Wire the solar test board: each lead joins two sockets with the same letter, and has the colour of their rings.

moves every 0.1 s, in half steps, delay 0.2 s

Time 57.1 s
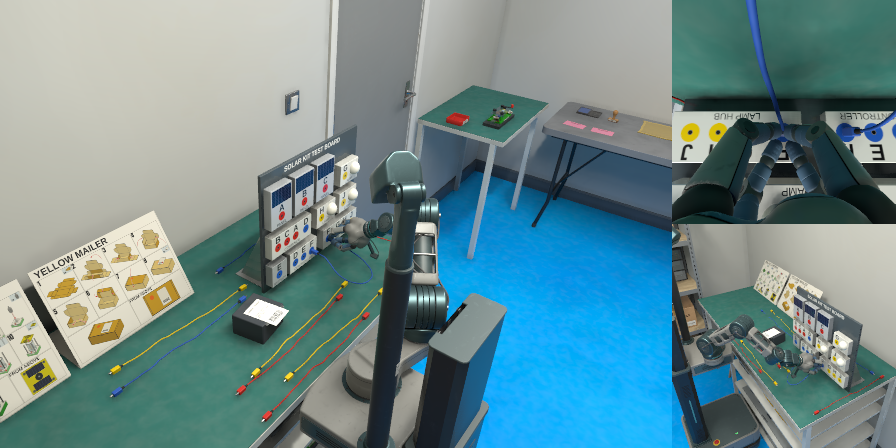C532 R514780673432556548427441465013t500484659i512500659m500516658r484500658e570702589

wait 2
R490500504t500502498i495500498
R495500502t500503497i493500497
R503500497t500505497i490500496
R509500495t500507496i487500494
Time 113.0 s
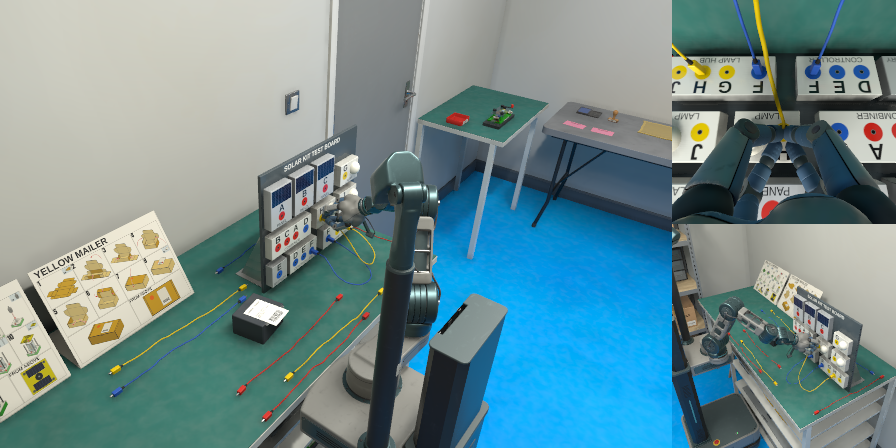C532 R508752664433556548427442466010t500487657i511500658m500516658r484500658e564683574

R504500502t500503498i495500499e512504496
R507502499t500507496i497500498
R507500499t500507496i503500499
R504502500t500511494i508500501
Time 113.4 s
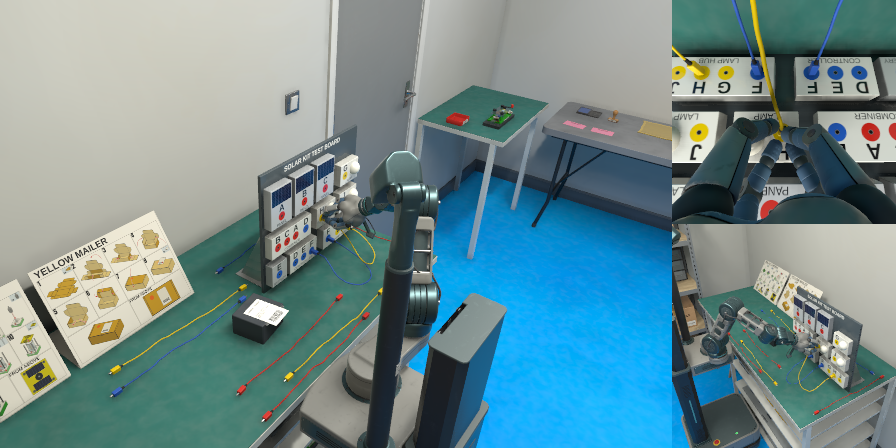C532 R508752663432556547427441465019t500479662i507500658m500516658r484500658e565683574

R507500499t500514492i508500501
Rt500516490i508500500
Rt500511493i505500500
Rt500502500i499500500
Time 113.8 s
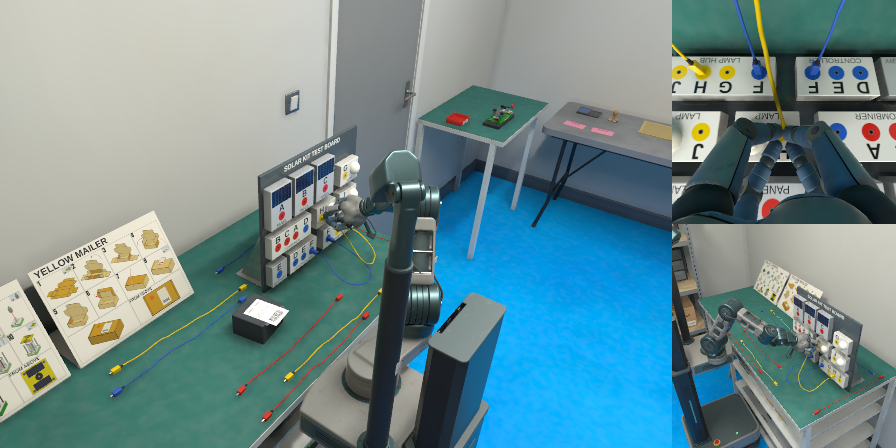C532 R509752663432555548427441465009t500488656i511500658m500516658r484500658e566683573

R497500501t500493506i495500500
Rt500490506i494500499
R496500500t500496504i508500499m500508499r492500499
Rt500486501i508500499
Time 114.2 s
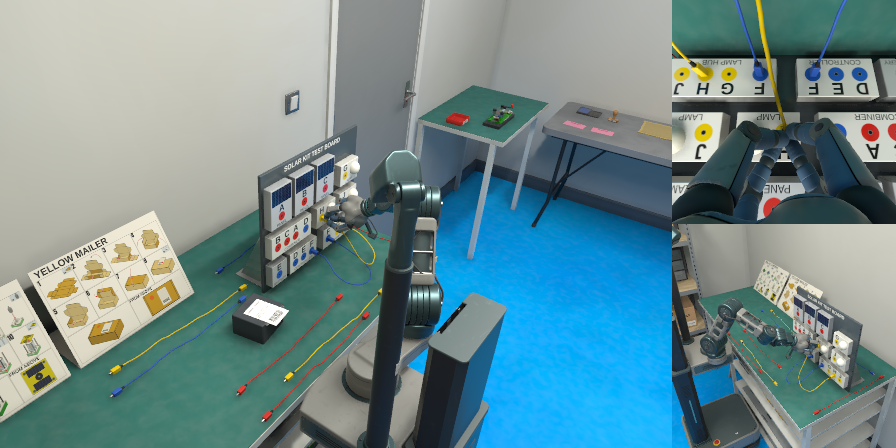C532 R510752663432556548427441465003t500495653i515500659m500516658r484500658e566683573

Rt500489498m500508499r492500499
R498502499t500489498i508500500m500509501r491500501
Rt500486502i507500500m500507501r493500501
Rt500490504
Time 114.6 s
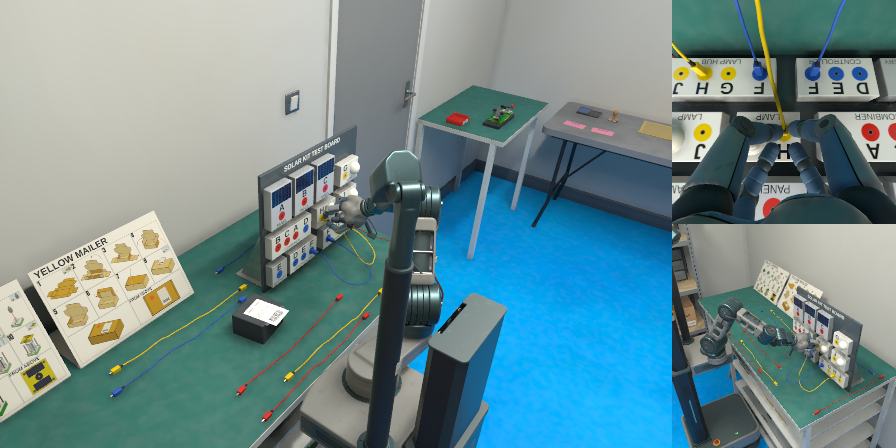C532 R509752663432556548427441465021t500483655i521500658m500523657r476500657e566683573

hold
hold
hold
Rt500501500
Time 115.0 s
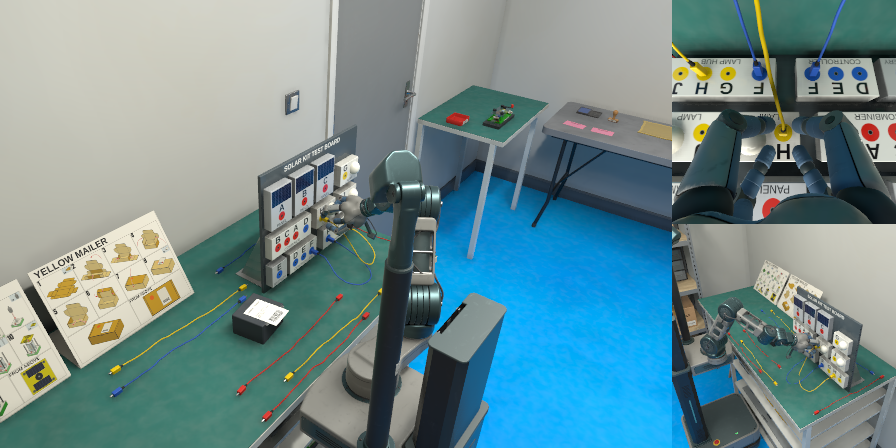C532 R509752663432556548427441465040t500471658i528500658m500530658r470500658e566683573

hold
hold
R500502500
hold
R500502500
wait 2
Rt500510500i491500500m500492501r508500501
Rt500514500i492500501
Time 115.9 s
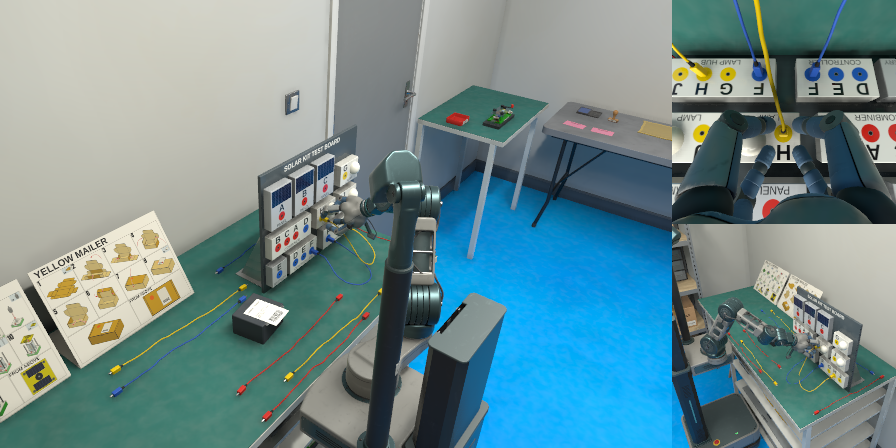C532 R509753663432556548427441465040t500472657i528500658m500530658r470500658e566683573

Rt500512500i492500501m500492501r508500501
Ri492500500m500491499r510500499
Ri492500500
R500500500i491500499r505500499
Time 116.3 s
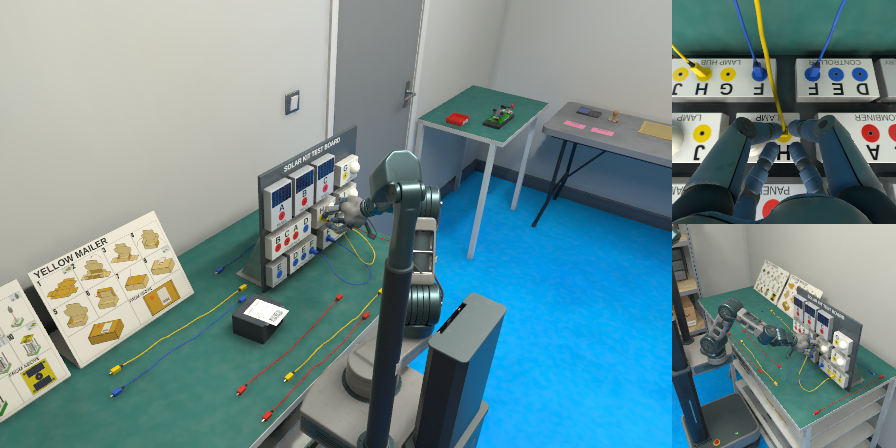C532 R509753663432556548427441465019t500485658i520500659m500522659r478500659e566683573

hold
Ri492500498
Rt500501499i488500495
Rt500502499i485500493
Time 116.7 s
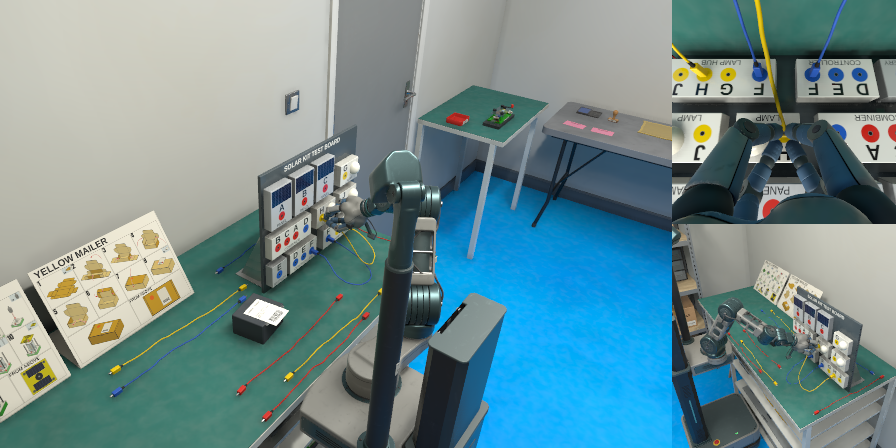C532 R509753663432556548427441465012t500486658i514500660m500516658r484500658e566683573

Ri484500491
Rt500503499i484500491
hold
R499498502t500504499i485500491
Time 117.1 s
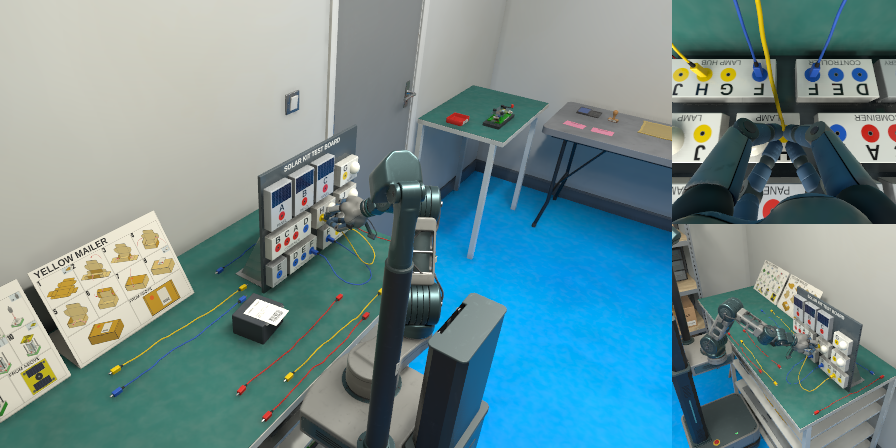C532 R509753663432556548427441465012t500486658i511500659m500516657r484500658e566683573

R498498504t500504498
R497498503
R494500504
R491500505
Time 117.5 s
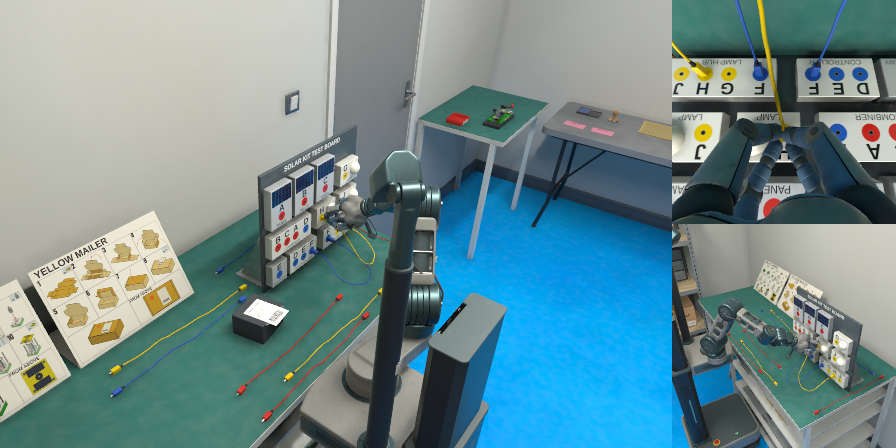C532 R509753663432556548427441465012t500486658i508500657m500516658r484500658e566683574

hold
hold
R490502504t500501500i502500501
R486504503i503500502
R483504504t500503500i504500502
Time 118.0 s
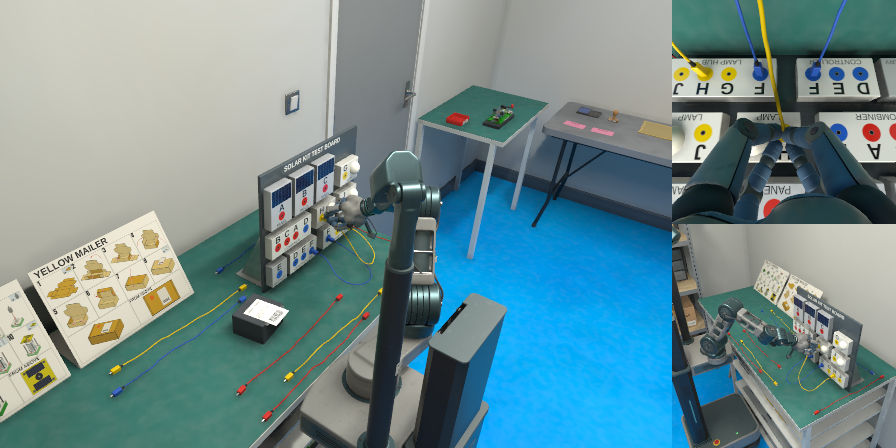C532 R509753663432556548427441465012t500486658i508500657m500516658r484500658e566683574

R480504507t500504499
R482504508t500505498i500500501
R480504507t500506497i498500500
hold
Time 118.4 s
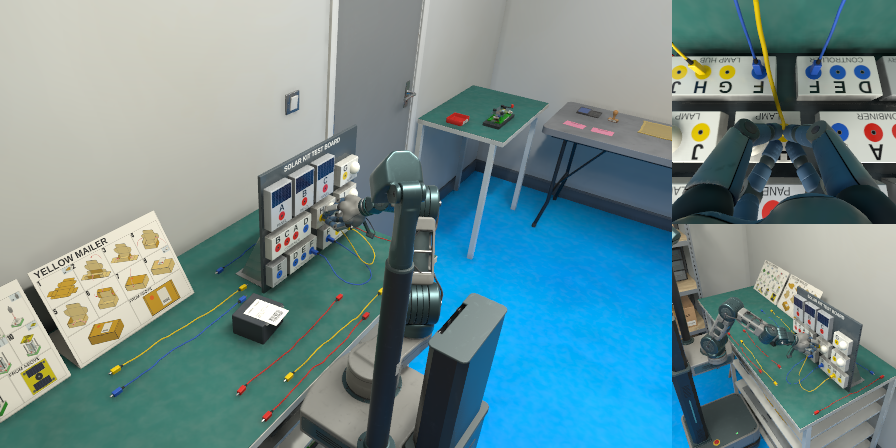C532 R508752664432556548427441465012t500486658i512500658m500516658r484500658e565683574

Rt500501499i496500498
Ri494500497
Rt500501498i492500496
Rt500502498i490500496
Rt500503498i488500495
R484502506t500504499
R490500504
R495498502
R503500499
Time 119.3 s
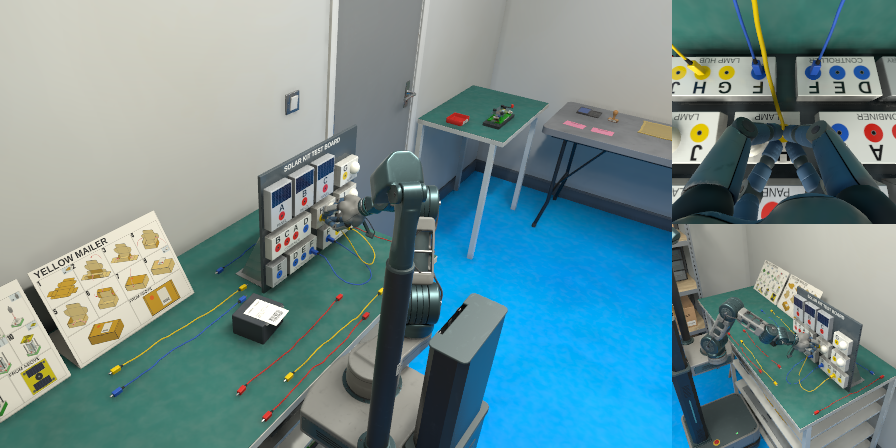C532 R508753664433556548427442465012t500485657i511500658m500516658r484500658e565683574

R508502497
R506502496t500501500i498500499
R506502496t500502500
R505500498t500503499i501500499
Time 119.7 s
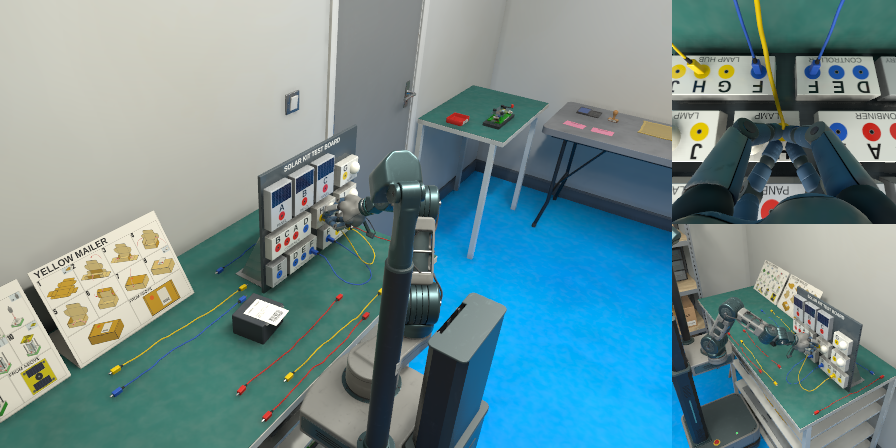C532 R508752663432556548427441464012t500485658i509500658m500516658r484500658e565683574

Rt500504499
Rt500504498i501500499
hold
Rt500488499i508500500m500508499r492500499
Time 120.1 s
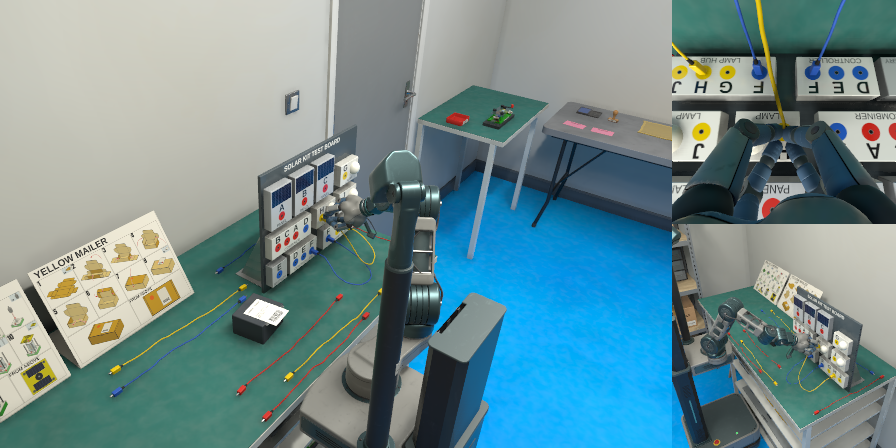C532 R509752663432555548427441465011t500487658i510500657m500516658r484500658e566683574

Rt500489498
R498500499t500486500i508500500m500508499r492500499
Rt500490501i508500499m500509500r491500500
Rt500494502i508500500m500507501
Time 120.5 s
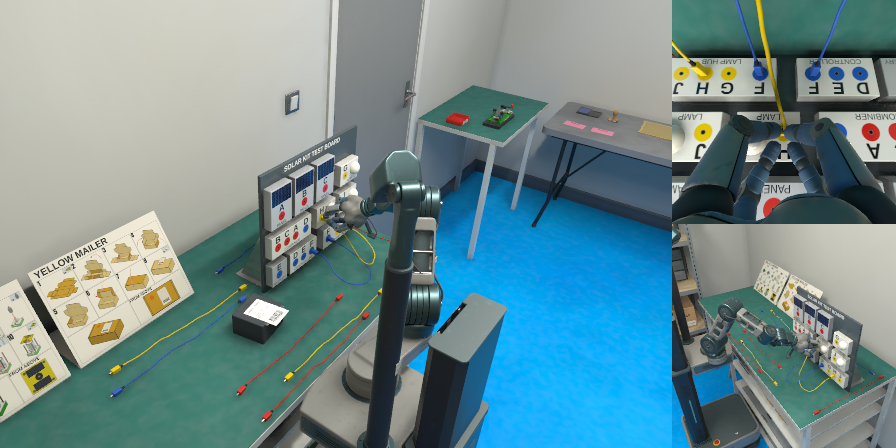C532 R509752663432556548427441465023t500480656i515500656m500521657r479500657e566683573

Rt500498501i510500501r495500501
hold
Rt500501500i504500501
hold
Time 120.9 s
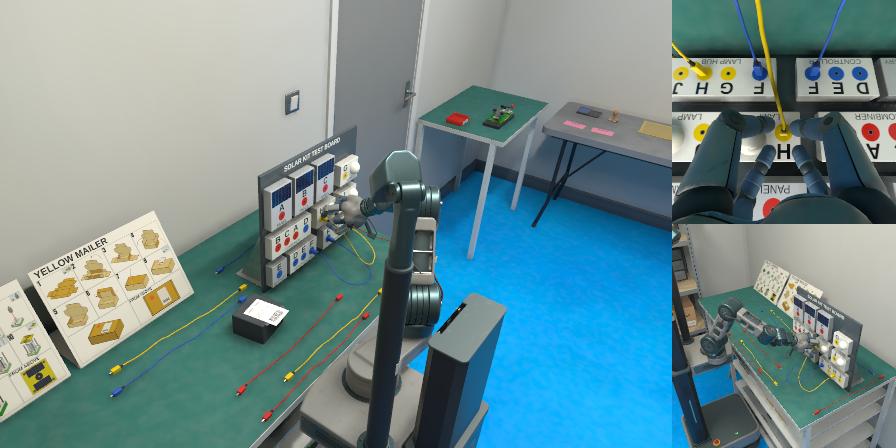C532 R509752663432556548427441465040t500471657i525500656m500529657r471500657e566683573

hold
R497504503
R494508504
hold
R499502502
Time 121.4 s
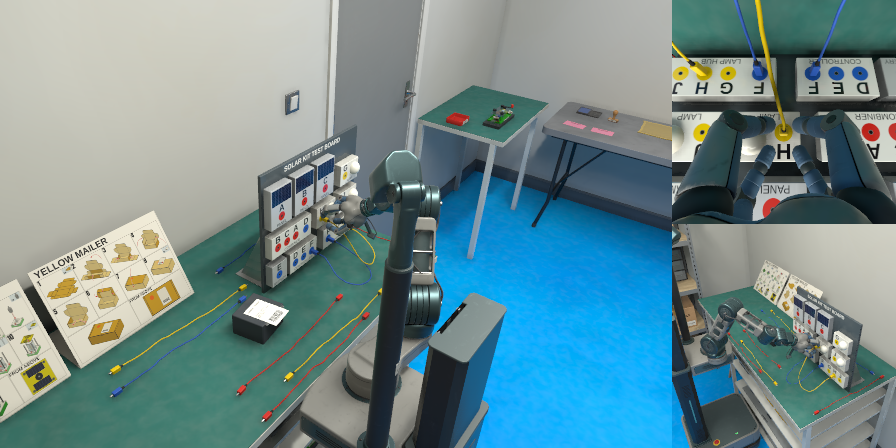C532 R509753663432556548427441465040t500472657i529500657m500530657r470500658e566683574

R500500500
hold
hold
hold
Rt500511500i492500501m500493501r507500501
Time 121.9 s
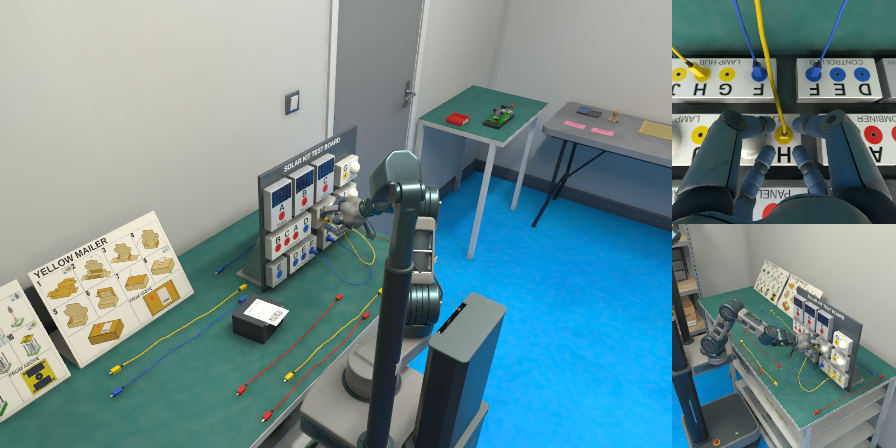C532 R508753664432556548427441465040t500472657i529500657m500530657r470500658e566684574

Rt500513501
Rt500512500i492500501m500492501r508500501
Ri492500500m500491499r510500499
Ri492500500m500492499
Rt500503499i491500499
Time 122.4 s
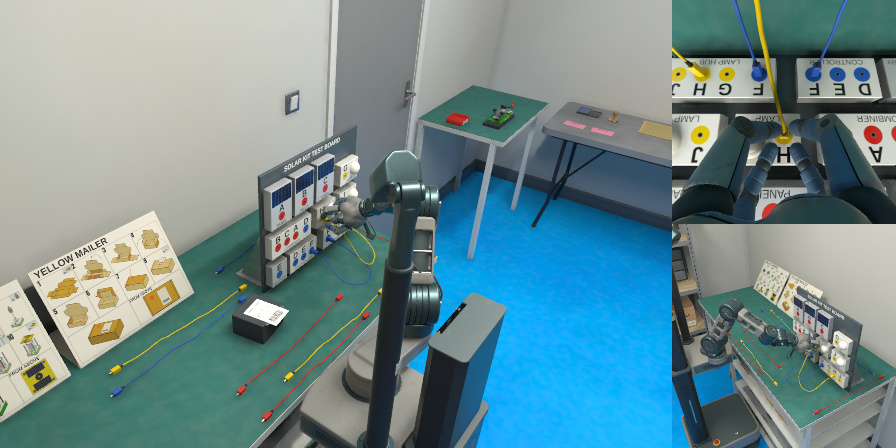C532 R508753664432556548427441465021t500483658i521500659m500524659r476500659e566684574

Rt500504499i491500499
Rt500504498i491500498
Rt500505498i489500497
Rt500505497i486500494
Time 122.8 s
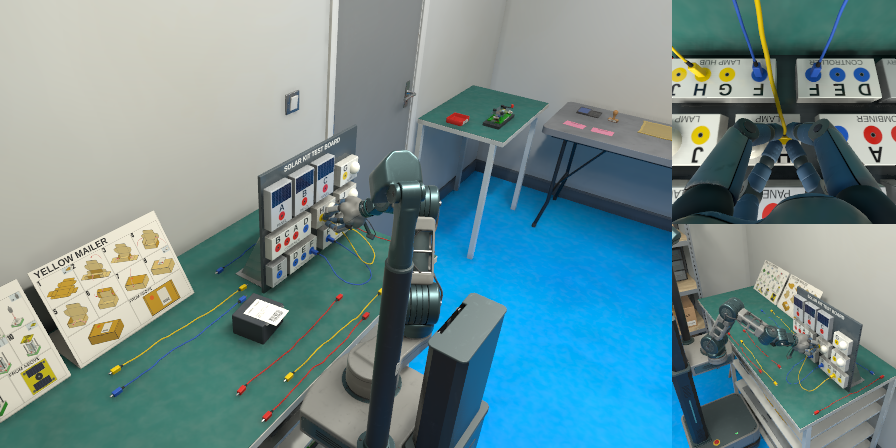C532 R508754664432556548427441465011t500486658i515500660m500516658r484500657e566684574

Ri483500492
Ri483500491
hold
R497498503
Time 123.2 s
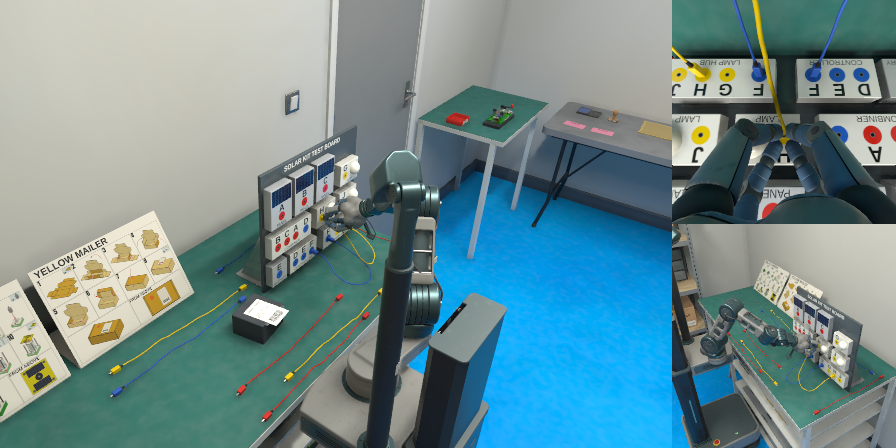C532 R509753663432556548427441465011t500486658i514500660m500516658r484500657e566684574

R493498506
R491498507
R485498509
R483498510
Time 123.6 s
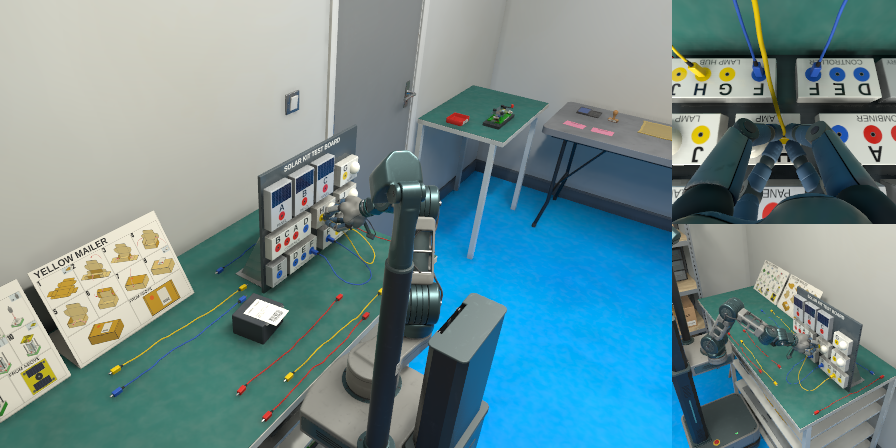C532 R508753664432556548427441465011t500486657i513500660m500516658r484500657e565684574

R483498510t500500501i495500497
R485498511i492500495
Rt500501500i489500494
R486498507t500503499i484500492
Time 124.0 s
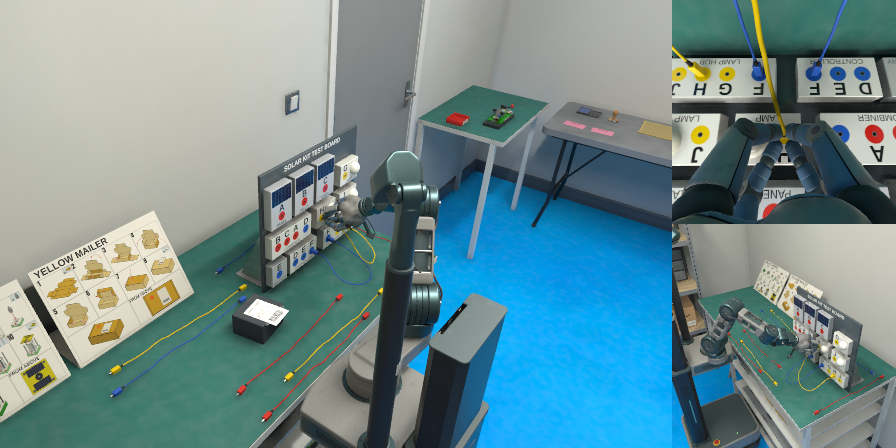C532 R508753664432556548427441465012t500486658i514500660m500516658r484500657e565684575

R488498508t500504498i484500492
Rt500506497i484500492
hold
hold
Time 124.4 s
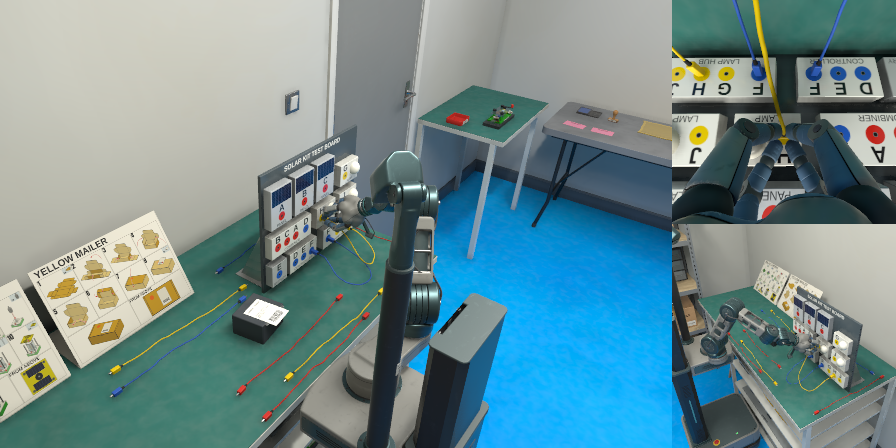C532 R508753664432557547427441466012t500485658i514500659m500516658r484500657e565684575

R492496503
R497498501
R503498497
R509498493
R508498492
R509500495
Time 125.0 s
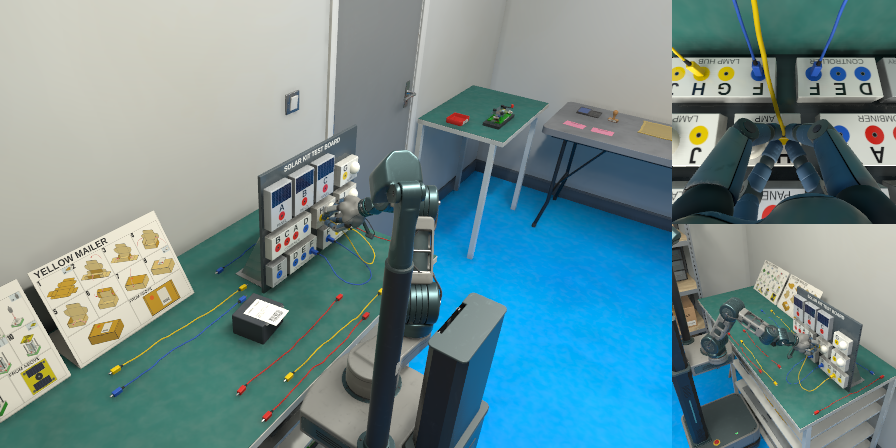C532 R508753664432556548427441465012t500485658i513500659m500516658r484500657e565684575

Rt500501499i496500499
Rt500502499i493500498
Rt500503498i490500496
Rt500506497i488500494
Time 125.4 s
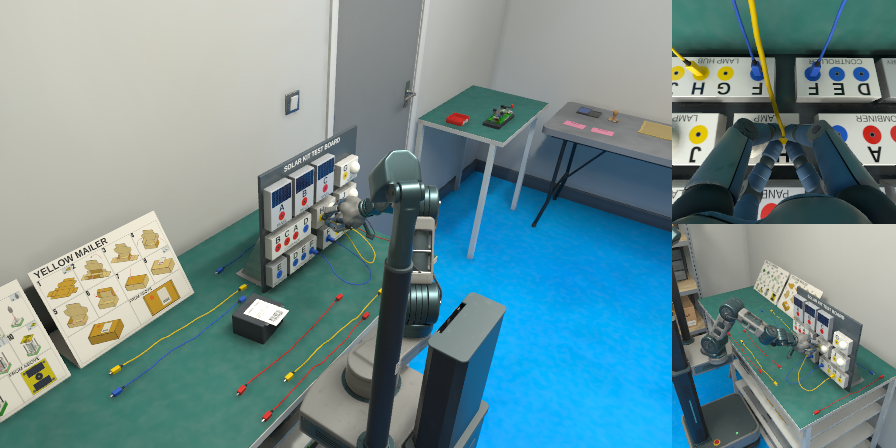C532 R508753663432555548427441464012t500485658i513500659m500516658r484500657e565684574

Rt500493499i506500500m500508500r492500500
Rt500489497i508500500
R504498500t500490497m500508499r492500499
Rt500488500i508500500m500509500r492500499
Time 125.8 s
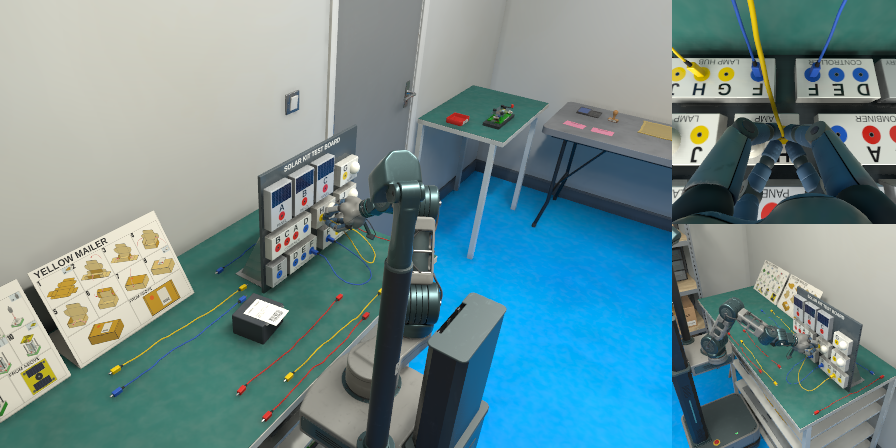C532 R508753663432555548427441464015t500484658i512500659m500517658r483500657e566683574

Rt500494502i508500499r492500500
Rt500498502i508500499m500505500
Rt500502501i506500499r497500501
hold
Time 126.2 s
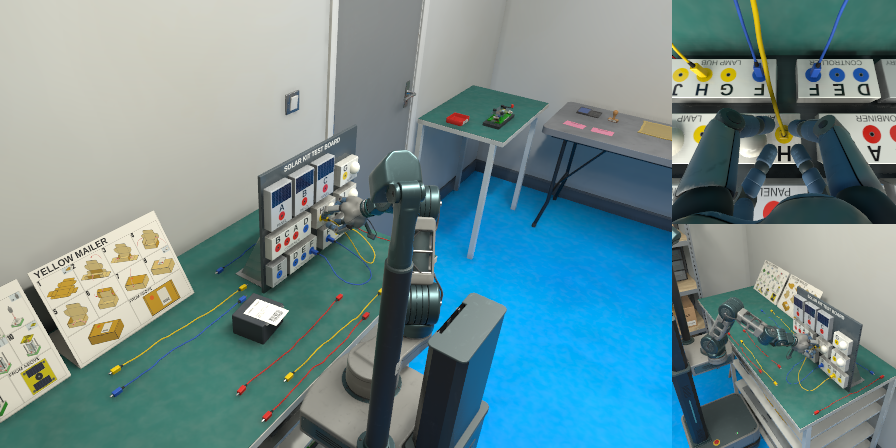C532 R509753663432556548427441465040t500469656i522500659m500528657r472500657e566683574

hold
hold
R507486479498498499500
R510472456497496497500
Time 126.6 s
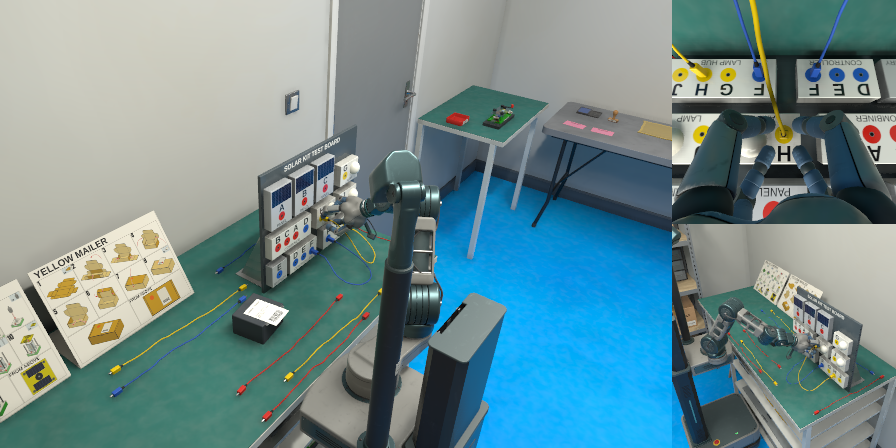C532 R509753663432556548427441465040t500471657i528500658m500530657r469500658e566683574

R500470428496490494500
R481480412495486491500
R466492405494482489500
R458500404493480486500
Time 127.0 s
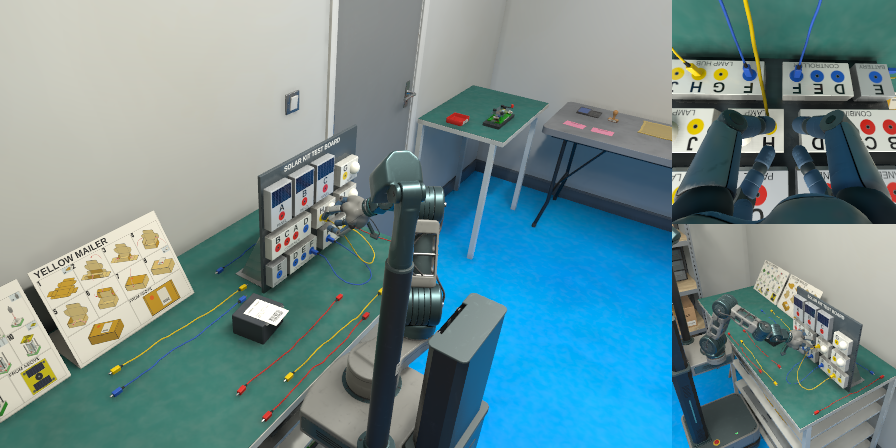C532 R509749652432559543427442463040t500471657i528500658m500530657r469500658e567680567

R452506406493480486500
R448510411493480486500
R444512411493478486500
R443514413493478486500
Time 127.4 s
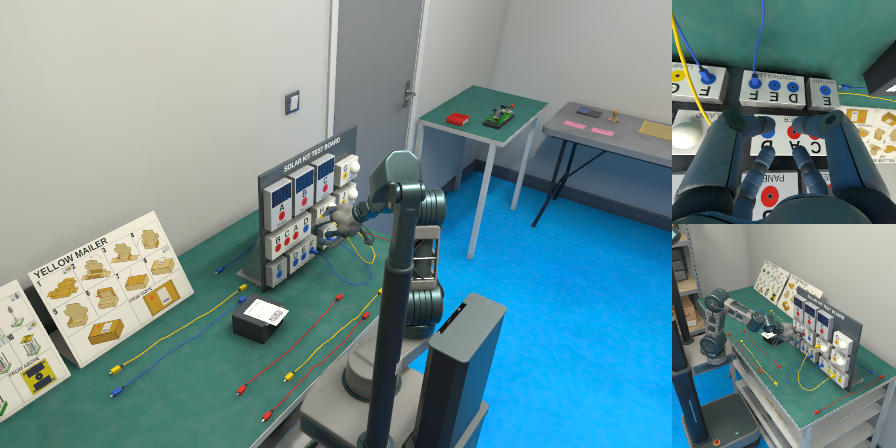C532 R500749632432567532427448455040t500471657i528500658m500530657r469500658e565675555

R442516415495478487500
R442516417495478487500
R437516417497476486500e491500490
R434514418497474486500
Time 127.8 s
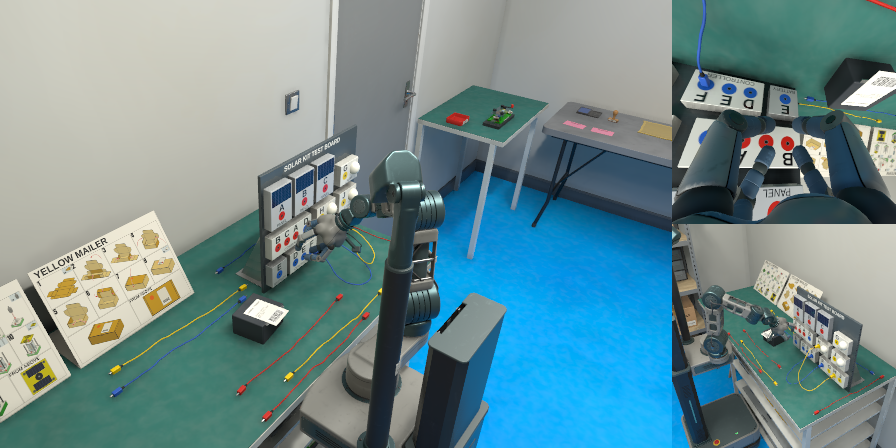C532 R489752614435574519430453446040t500471657i528500658m500530657r469500658e562674548

R436514419497474486500
R431514421497472486500
R428516424497470486500
R427514426500470485500
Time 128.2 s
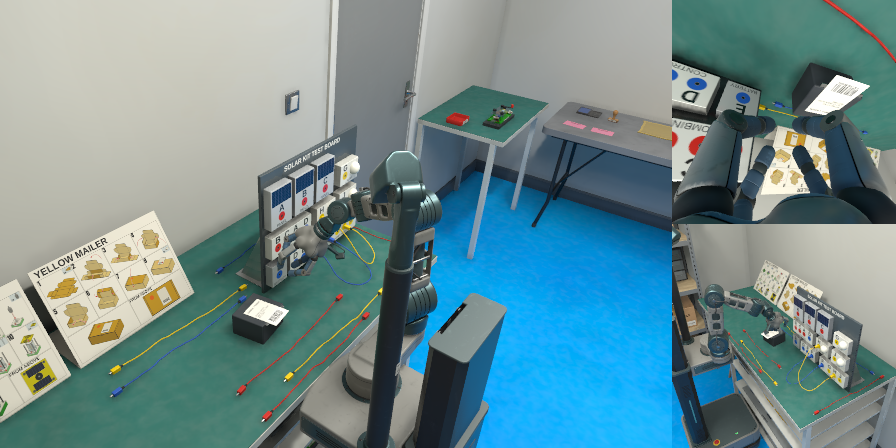C532 R475756596441581506437458435040t500471657i528500658m500530657r469500658e559674547

R424514429502470486500
R421514430502468486500
R419514434502468486500
R417514435504470486500
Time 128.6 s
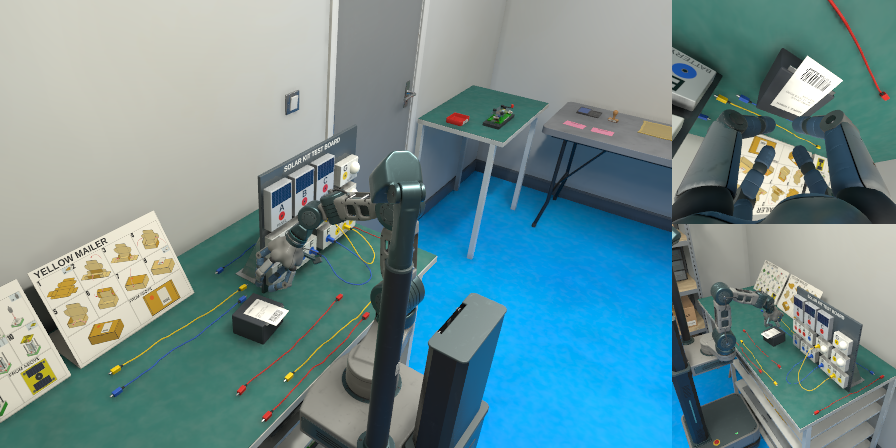C532 R460759580450587494448465422040t500471657i528500658m500530657r469500658e549674551

R417512435504470486500
R416512437505472487500
R415514438505474487500
R414514436505474487500
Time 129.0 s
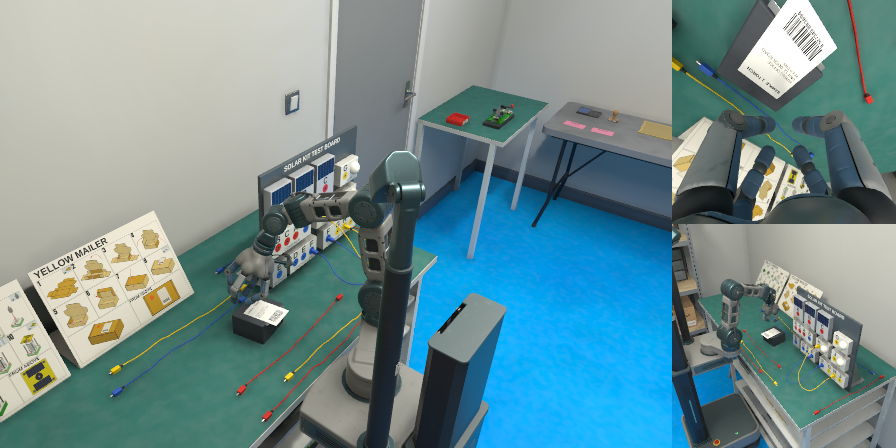C532 R442762566463592486464471411040t500471657i528500658m500530657r469500658e532675555

R414514436507476488500
R415514438509478489500
R416514437508480490500
R415514438508482490500
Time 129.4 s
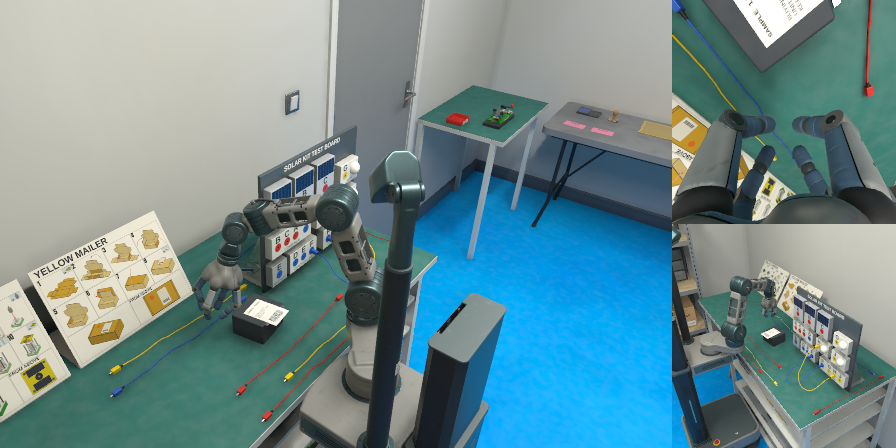C532 R425765553474595484478479405040t500471657i528500658m500530657r469500658e511678555

R414514436509482489500e395540471
R414516436509482489500e397542466
R417520435508482490500
R416520437510484491500
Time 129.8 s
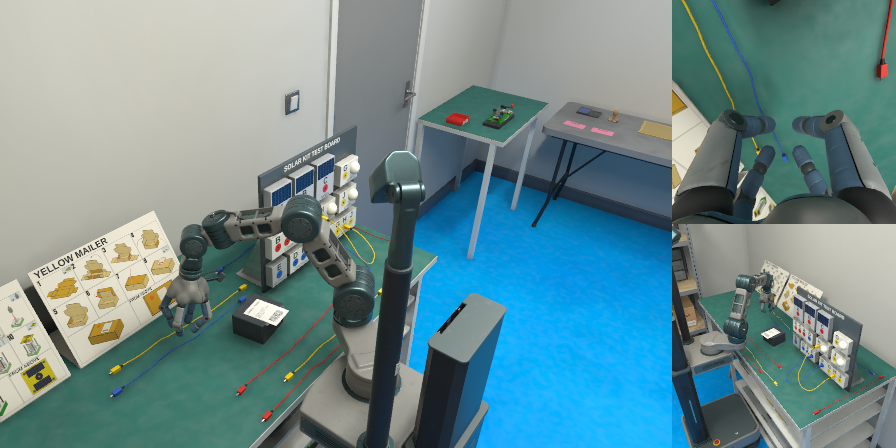C532 R407768540485598487491486401040t500471657i528500658m500530657r469500658e489684550

R416522437510486491500
R418524437510486491500
R420528438510486491500
R423532440511486494500
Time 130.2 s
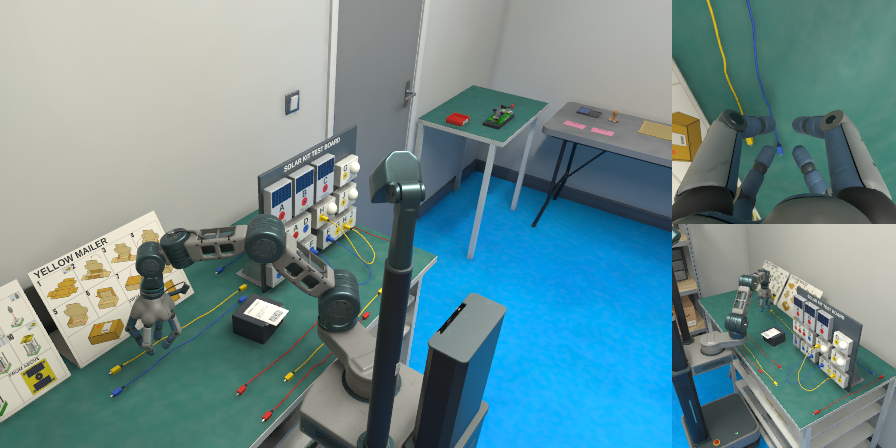C532 R390773527494600493501493400040t500471657i528500658m500530657r469500658e467694541

R435534449510488496500
R451534462508490497500
R468532478505494498500
R481530488503496499500
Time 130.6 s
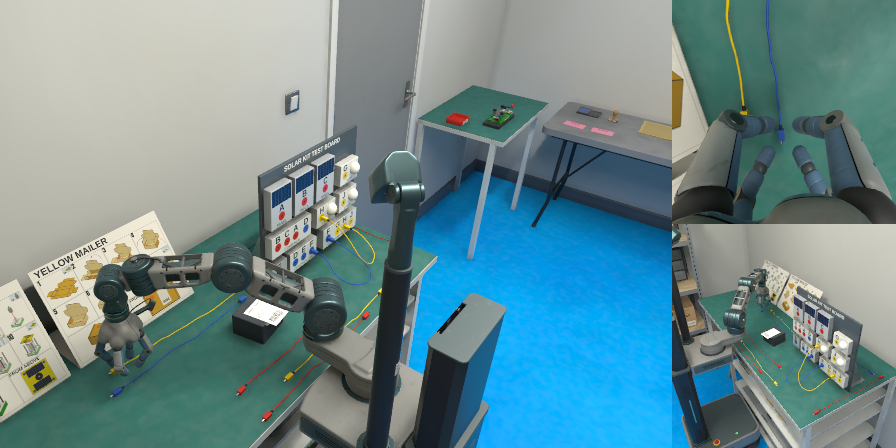C532 R375779515500600499511499401040t500471657i528500658m500530657r469500658e448706527

R492518494
R496508498
hold
hold
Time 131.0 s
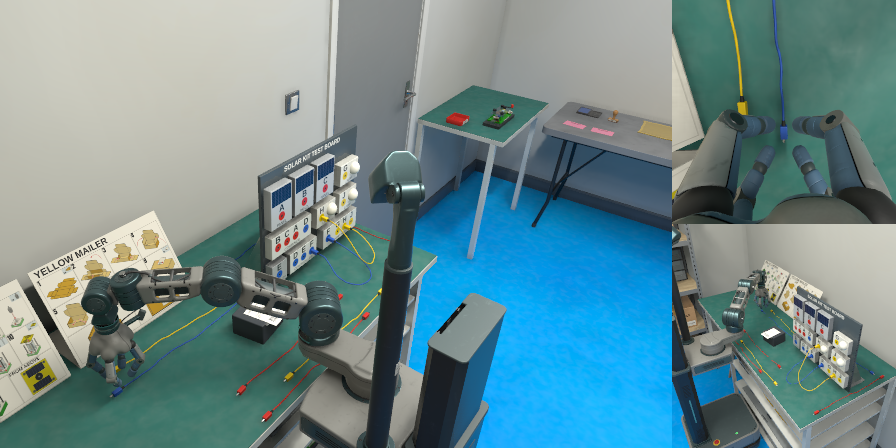C532 R371785513502600501514501401040t500471657i528500658m500530657r469500658e442713521

hold
R501522503500496500500
R501546503500494500500
R499552502
R500540500
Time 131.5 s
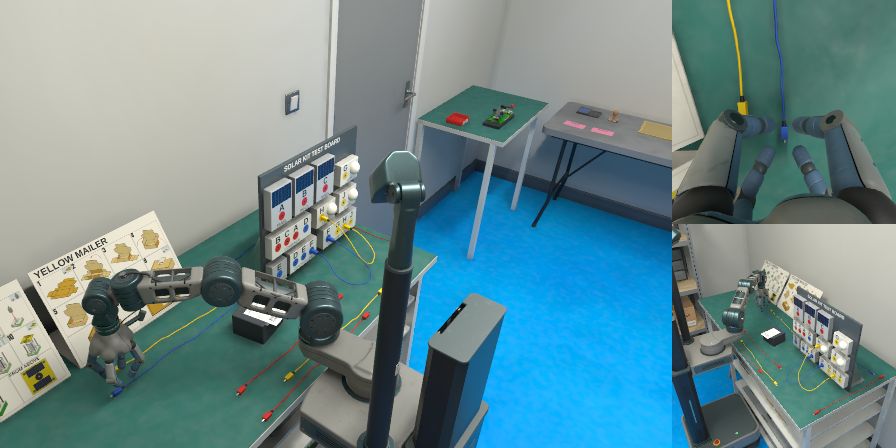C532 R371786513501600501515501401040t500471657i528500658m500530657r469500658e442713521

R500526500
R500516500
R500508500
hold
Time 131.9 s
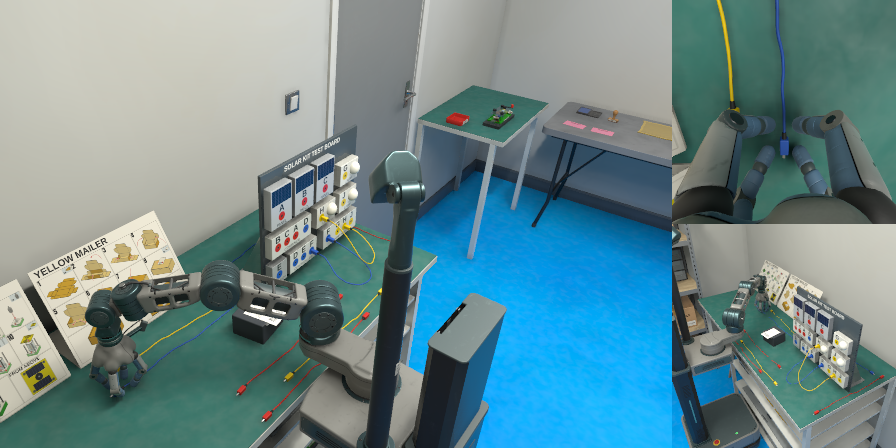C532 R371795513501600501516501401040t500471657i528500658m500530657r469500658e441716522

R500498500
R500496500
hold
hold
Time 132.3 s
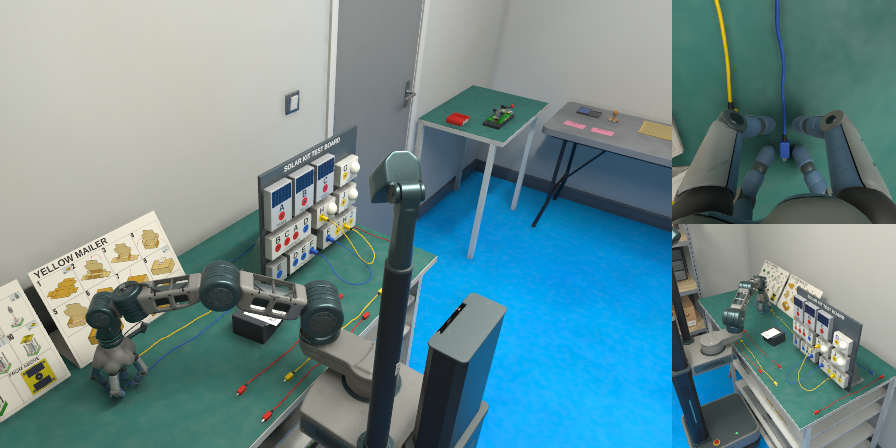C532 R371796513501600501516501401040t500471657i528500658m500530657r469500658e441717522

hold
R500502500
hold
R500502500
hold
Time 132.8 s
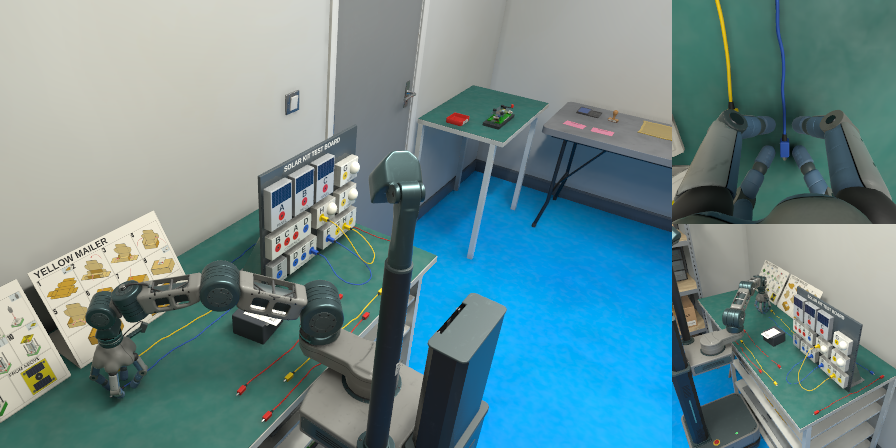C532 R371796513501600501516501401040t500471657i528500658m500530657r469500658e441717522

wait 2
Rm500493501r507500501
hold
Rm500493501r507500501
Rm500491500r510500499
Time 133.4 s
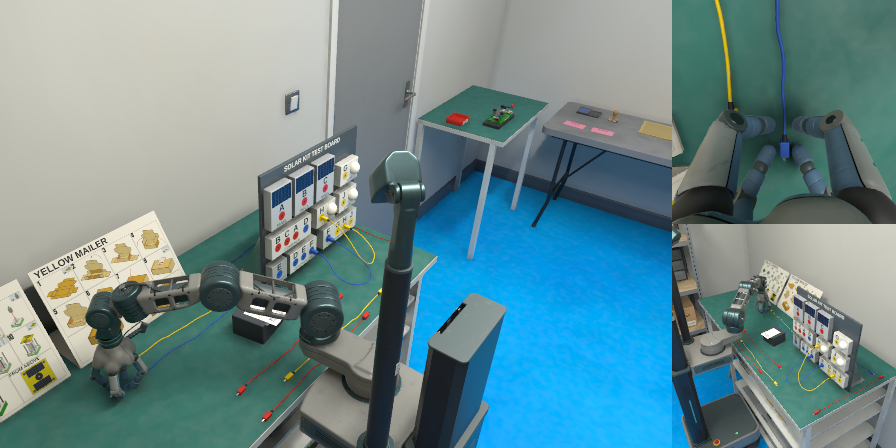C532 R371796513501600501516501401037t500471657i528500658m500527658r472500658e441717522

Rm500492499r509500499
Rm500494499
Rm500491498r510500497
Rm500488496r513500495
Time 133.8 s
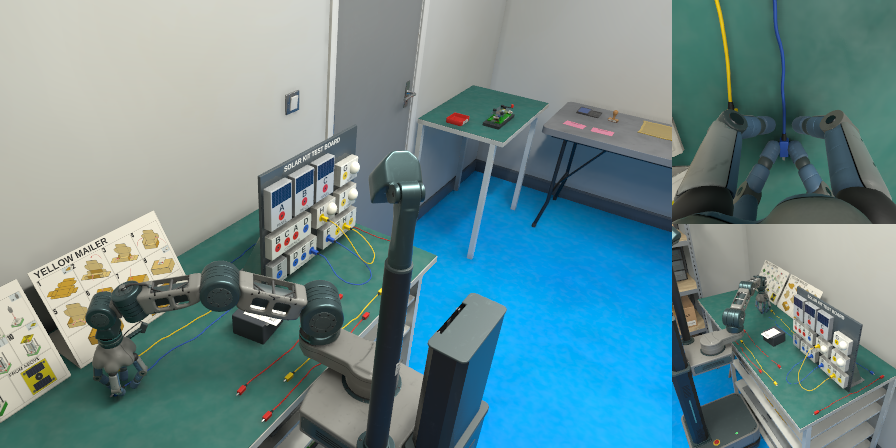C532 R371796513501600501516501401030t500471657i528500658m500520659r480500659e441717522

Rm500487495r515500494
Rm500484493r517500492
Rm500483492
hold
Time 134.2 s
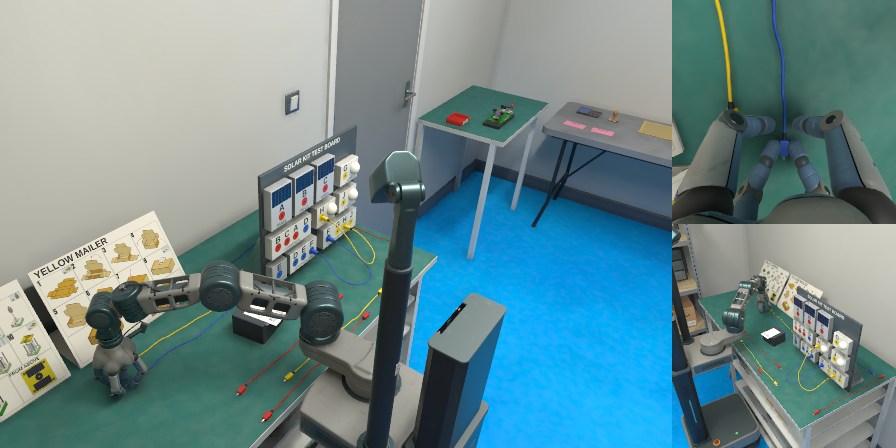C532 R371796513501600501516501401029t500471657i528500658m500519659r482500659e441717522

R502496501499500502500
R502478505490500509500e523482533
R505454509480502516500e534468558
R509430515475506518500
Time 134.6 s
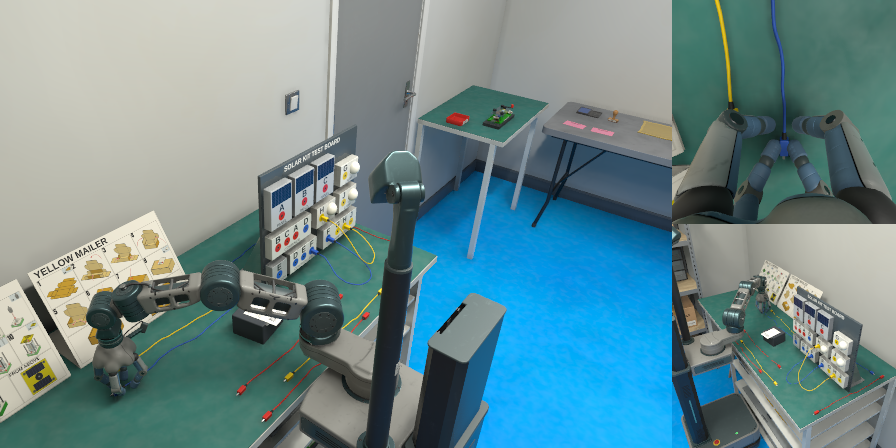C532 R371796513500600500516500401029t500471657i528500658m500519659r482500659e441716522

R513416516476508516500
R518404520479512515500
R523396529479514515500
R528394538481514514500
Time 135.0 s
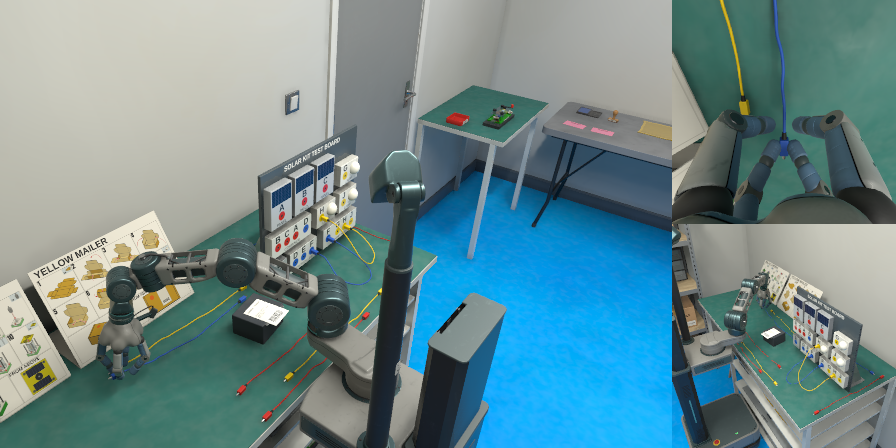C532 R373781515488598485512487402029t500471657i528500658m500519659r482500659e449707533

R532398542484516513500
R533402544486518512500
R537402546486520512500
R537402546486522512500
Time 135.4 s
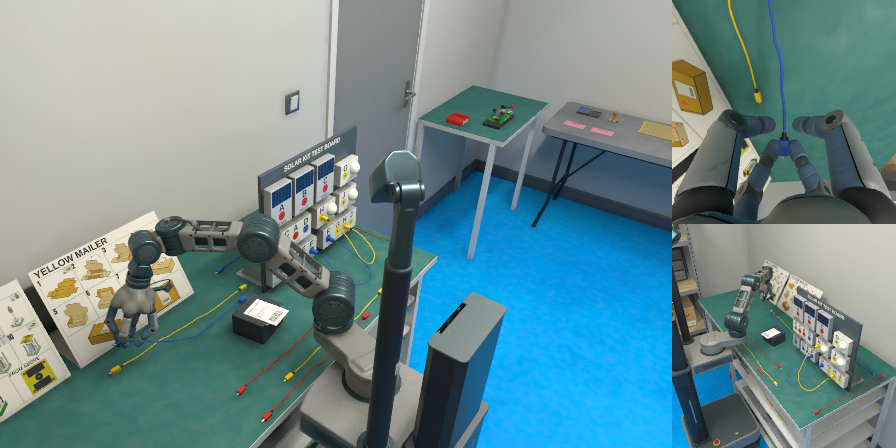C532 R378760522475594476503476403029t500471657i528500658m500519659r482500659e462695543

R538404544488524512500
R539404542491526511500
R537404541491526511500
R537404541493528512500
